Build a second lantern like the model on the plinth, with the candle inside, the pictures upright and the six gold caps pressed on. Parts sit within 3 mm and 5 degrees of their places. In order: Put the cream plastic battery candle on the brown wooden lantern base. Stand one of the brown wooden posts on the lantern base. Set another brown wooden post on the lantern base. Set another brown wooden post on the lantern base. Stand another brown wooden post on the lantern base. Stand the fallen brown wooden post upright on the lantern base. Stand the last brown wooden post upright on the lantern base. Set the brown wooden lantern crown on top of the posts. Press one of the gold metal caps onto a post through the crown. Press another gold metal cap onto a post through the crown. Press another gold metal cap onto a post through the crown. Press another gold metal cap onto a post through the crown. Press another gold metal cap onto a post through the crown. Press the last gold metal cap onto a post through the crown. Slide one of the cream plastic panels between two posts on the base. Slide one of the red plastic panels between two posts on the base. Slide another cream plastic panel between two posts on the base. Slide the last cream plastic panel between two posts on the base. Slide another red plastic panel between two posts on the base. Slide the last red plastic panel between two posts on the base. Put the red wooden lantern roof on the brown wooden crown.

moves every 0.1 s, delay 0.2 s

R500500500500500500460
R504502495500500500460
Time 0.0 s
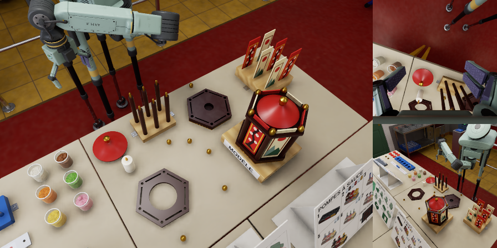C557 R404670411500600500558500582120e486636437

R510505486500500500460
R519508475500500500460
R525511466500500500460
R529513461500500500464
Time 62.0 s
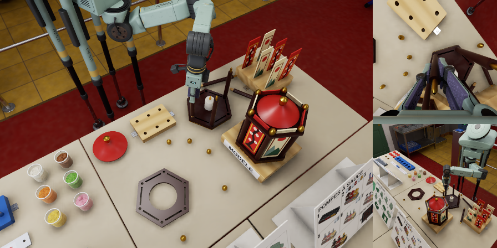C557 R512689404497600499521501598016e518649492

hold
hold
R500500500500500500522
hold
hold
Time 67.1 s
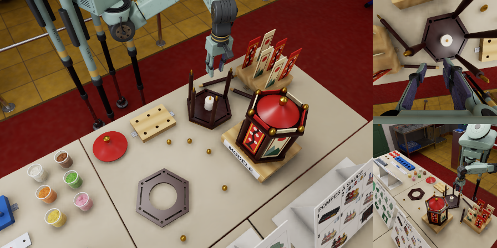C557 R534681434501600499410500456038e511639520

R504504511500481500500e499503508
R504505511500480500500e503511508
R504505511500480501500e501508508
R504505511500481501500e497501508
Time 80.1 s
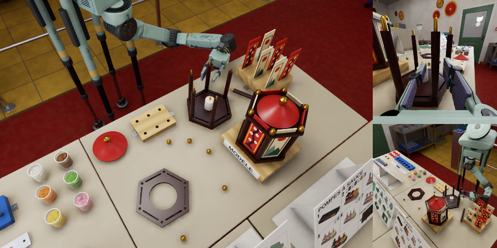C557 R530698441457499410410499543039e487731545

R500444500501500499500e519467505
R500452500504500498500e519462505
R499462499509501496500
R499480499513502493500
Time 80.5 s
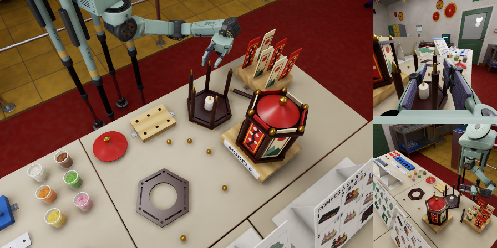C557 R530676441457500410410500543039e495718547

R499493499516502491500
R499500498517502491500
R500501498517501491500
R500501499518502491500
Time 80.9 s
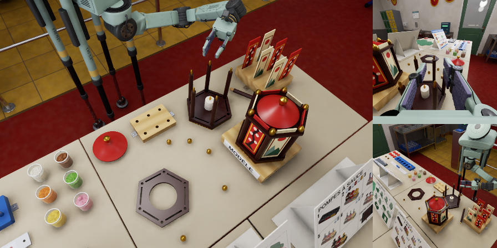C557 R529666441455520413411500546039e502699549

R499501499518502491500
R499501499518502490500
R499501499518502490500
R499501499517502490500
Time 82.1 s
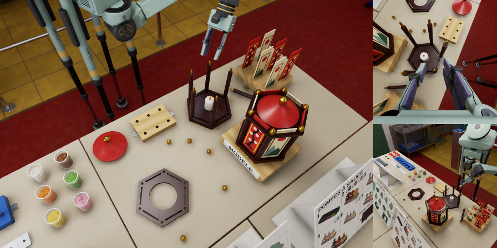C557 R529666440475588460415500553039e508650538

R500500500517502489500
R500502500516502489500
R499505499515502489500e499484480
R499512499511502492500e506501487
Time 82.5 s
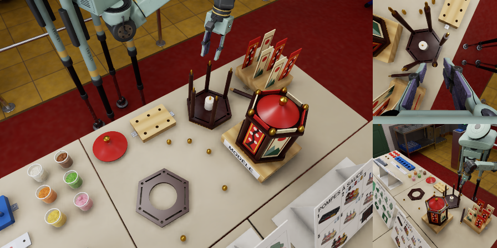C557 R529666439488598483417500555039e507638529

R500519500506501495500e507509494
R501516500
hold
R500500500500500500500
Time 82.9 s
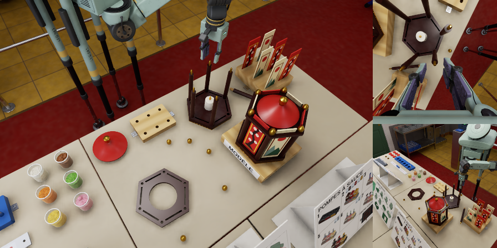C557 R529671439500600499418500558039e508636523

hold
R500500500
hold
R500501500
R500508500
R500516500
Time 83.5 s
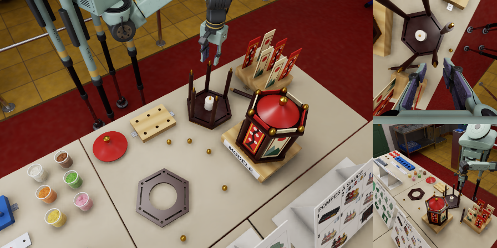C557 R529673439500600500418500558039e508637523

R500526500
R500531500
R500528500
R500521500
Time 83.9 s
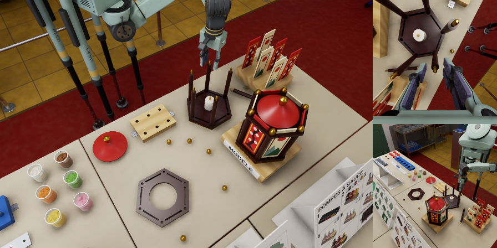C557 R529680439500600500418500557039e509640525

R500512500
hold
hold
hold
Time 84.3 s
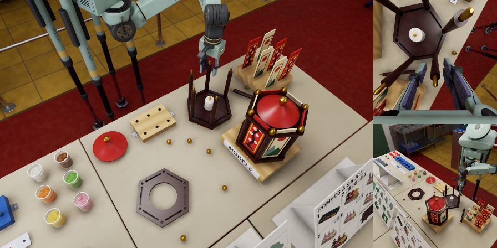C557 R529688439500600500418500558039e511644526

R500500500500500500461
hold
hold
hold
hold
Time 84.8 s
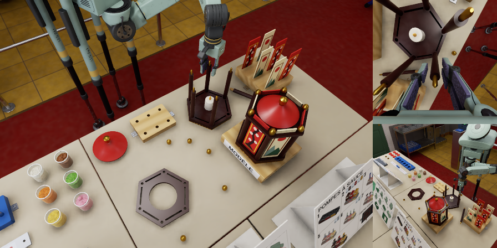C557 R529688439500600500418500558028e511644526

hold
hold
hold
hold
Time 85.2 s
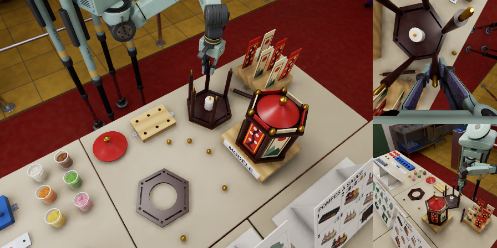C557 R529688439500600500418500558016e511644526

hold
R500488500
R501477498
R506469491
R512469482
R520480470
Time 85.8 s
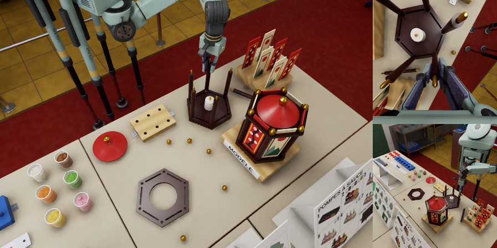C557 R529683439500600500418500557016e510642525

R527492460
R530500455
R531501455
R530502456
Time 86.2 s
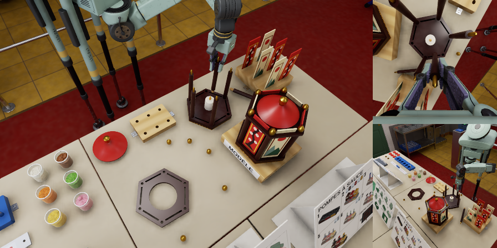C557 R537675428499600500418499558016e513638511

R527506460
R518514473
R509520488
R503516498
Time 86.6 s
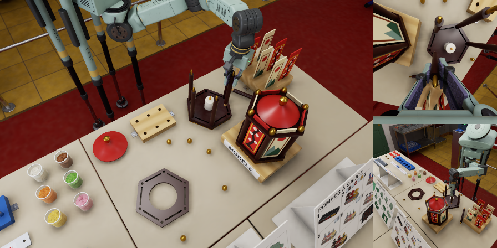C557 R549675410499600500418499558016e515640489

hold
hold
hold
hold
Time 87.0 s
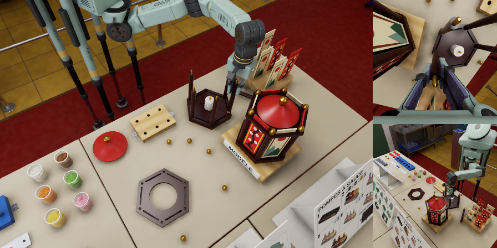C557 R551681407500600500418500557016e516643487

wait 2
R501505500
R501509500
R501512500
R500512500
R500511500
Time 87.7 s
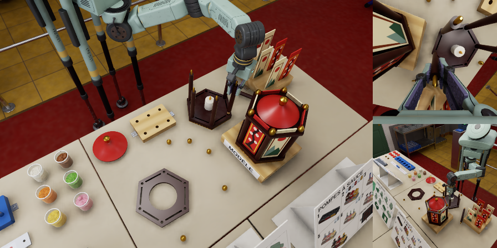C557 R551683407500600500418500558016e516644487

R500510500
R500506500
hold
hold
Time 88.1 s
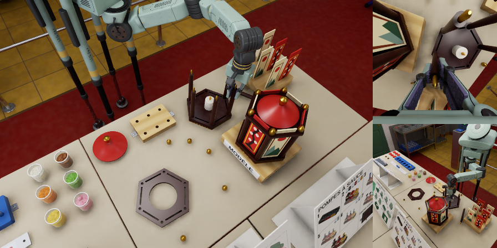C557 R551688407500600500418500558016e517646488

R500501500500500500516
hold
hold
hold
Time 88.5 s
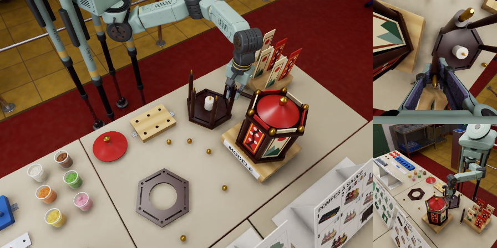C557 R551688407500600500418500558017e517646489

hold
hold
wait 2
R500488500
R500474500
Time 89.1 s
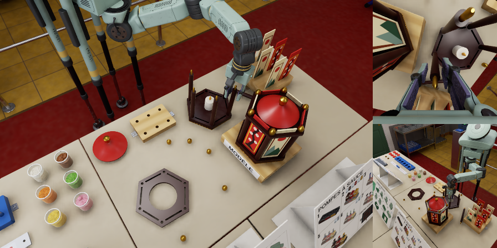C557 R551688407500600500418500558032e517646489

R500459500
R500453501500499500500
R502459504500493500500
R505474508500487500500
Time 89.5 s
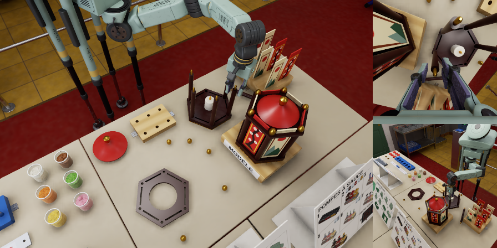C557 R551679407500600500418500557032e515642487

R508490510500483499500
R508500512500481499500
R507504512500480499500
R508505513500480499500
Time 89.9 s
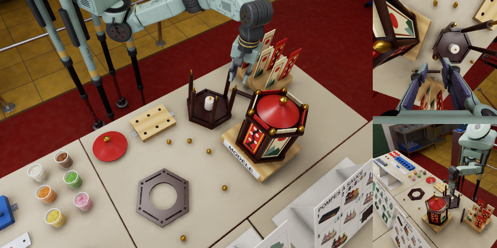C557 R553667410501600499410501544032e512637485

R507505512500481499500
R508505512500481500500
R507506511500481500500
R508507512500481499500
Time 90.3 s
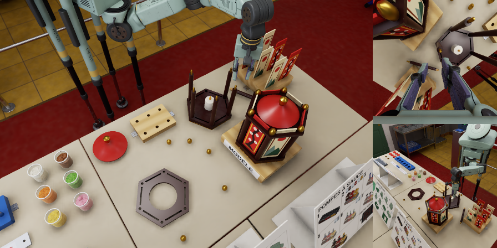C557 R556669415502600500401502517032e513636490

R507508512500481499500
R508508512500481499500
R508510512501480499500
R508511512501480499500
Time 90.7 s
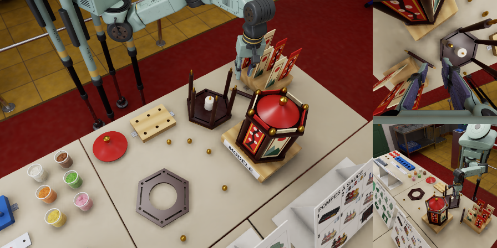C557 R559671420503600500401503489032e513636494

R507512512500481499500
R507513513500481500500
R507513512500480500500
R508514512501480499500
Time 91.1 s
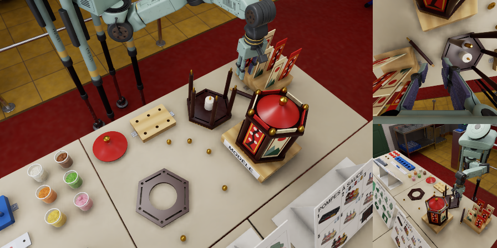C557 R562676425504600502408504462032e513637498

R508515512501481499500
R508516512501481499500
R508516512500480500500
R507516512500480500500
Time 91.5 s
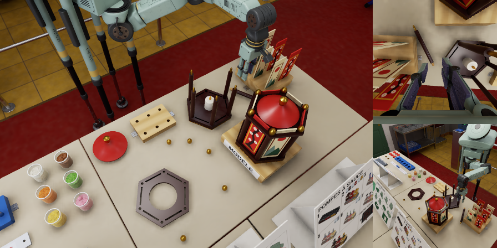C557 R565682430504600504422505438032e514638501

R507518512501481499500
R507521510501483499500
R505524507500488500500
R502524504500494500500
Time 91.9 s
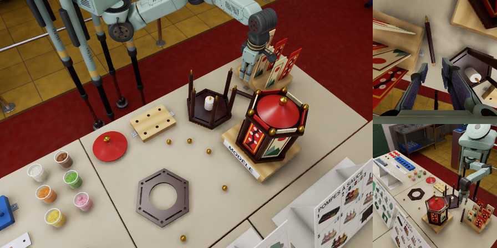C557 R568689435503600506442506418032e514640504

R500515501
hold
R500500500500500500500
hold
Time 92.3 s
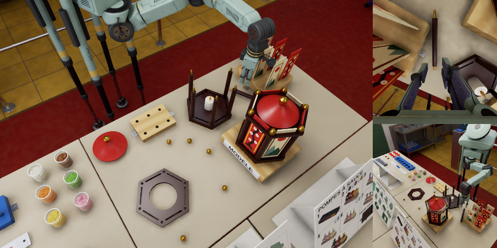C557 R569698437503600507452507412032e515643506

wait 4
R501509501
R501519502
R502530503e503509505
R502533503
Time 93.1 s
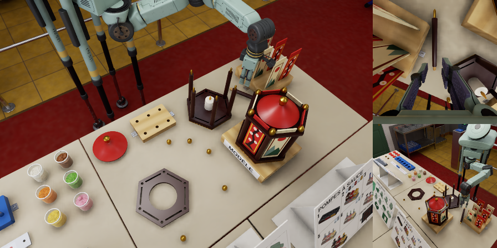C557 R570699437503600506452507412032e516643506

R501530502
R500524501
R500512500
R500504500
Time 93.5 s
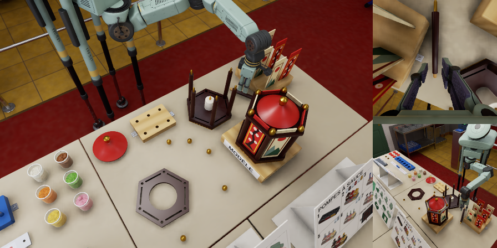C557 R570711438503600507452507412032e517648508

hold
hold
R500500500
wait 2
R501508501
R501515501
R501520502
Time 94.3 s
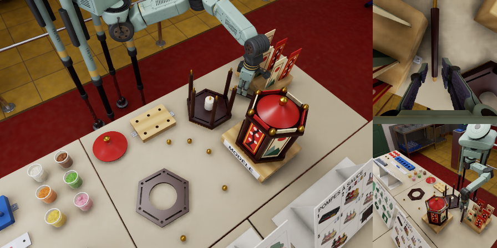C557 R570715438503600507452507412032e518649508

R501518501
R500512501
hold
R500500500
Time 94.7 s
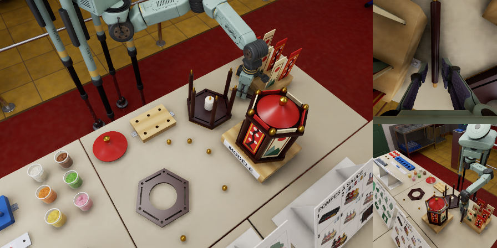C557 R571721438503600507452507412032e518653509

hold
R500500500500500500468
R500500500
hold
hold
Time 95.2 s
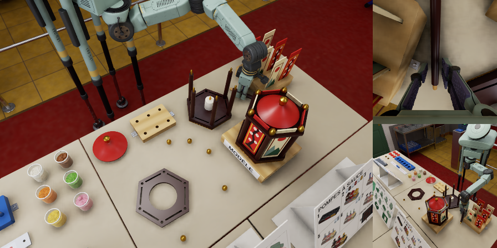C557 R571723439503600507452507412032e519653509

hold
hold
hold
hold
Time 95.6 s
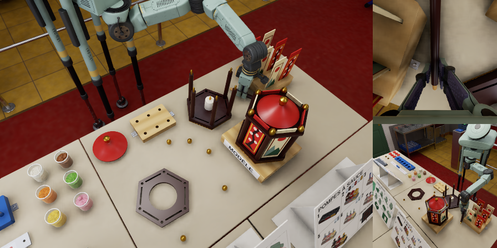C557 R571723439503600507452507412017e519653509

R500488500
R500473500
R500457500
R499450500499501500500
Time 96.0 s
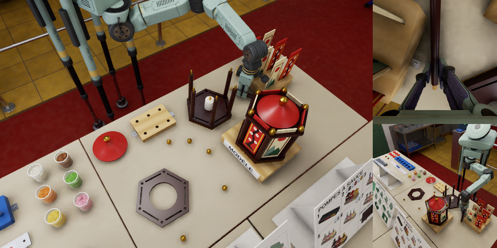C557 R571720438503600506452507412017e518652509

R496455503497505496500e493486513
R493465507495510492500e492495530
R491479511493512490500e493508542
R490488511491514490500e492512544
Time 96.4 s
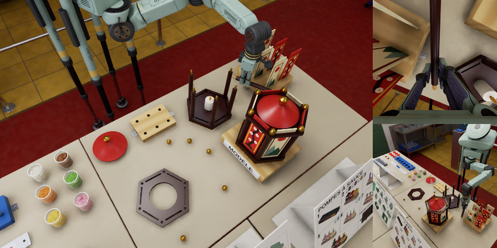C557 R570701439507600503448506415017e516645511

R490492511490514489500e488511546
R489491510490514490500
R489491510489515490500
R489492510488515491500
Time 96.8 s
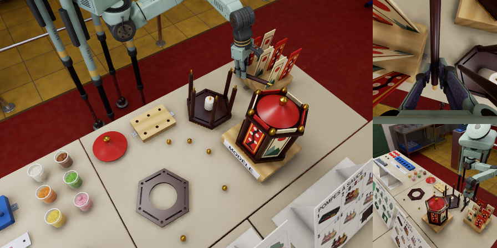C557 R566695444522597488434506425017e512648528

R489492510488514492500
R489493509488514493500
R489494507488515493500
R488495506487515493500
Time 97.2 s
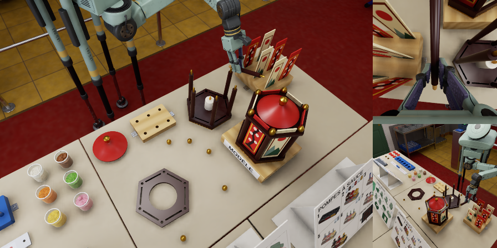C557 R561692448530590467420505440017e504654546

R488496505487514494500
R488497504486514495500
R487498502486515496500
R487499501486515496500
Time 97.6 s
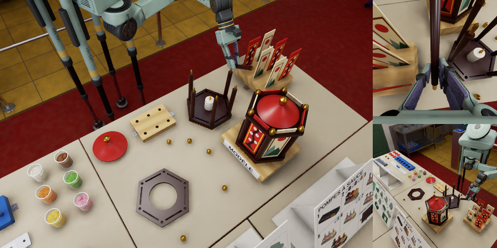C557 R556690450529579446410504457017e497667558

R486501500486514497500
R486502499486514497500
R486503497485515498500
R486504496485515499500
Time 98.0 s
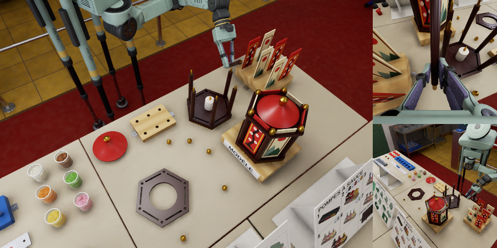C557 R550689451520564426403502476017e492685564

R486505495485514500500
R486506494486514500500
R485507493486515501500
R485508492486515501500
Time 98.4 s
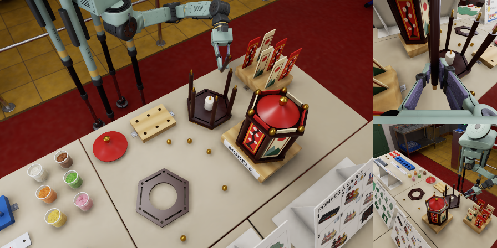C557 R544691449504546411400501496017e488704562

R485508492485514502500
R484508492485515503500
R485508492486514504500
R486508492487514504500
